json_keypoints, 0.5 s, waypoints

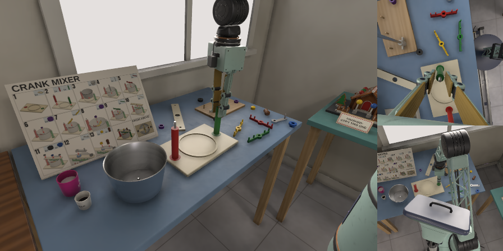R 609 182 133, 0 0 -100, -100 1 0, 35. Base. Camera -10 607 488, 78 -37 -51, -41 -91 3
{"arm": {"points": [609.3, 181.9, 253.2, 636.8, 181.5, 133.2, 582.1, 182.0, 133.2]}, "base": [0.0, 0.0, 0.000]}

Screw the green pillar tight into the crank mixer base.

{"arm": {"points": [609.5, 181.6, 253.4, 628.7, 201.3, 133.5, 590.6, 161.9, 133.4]}}
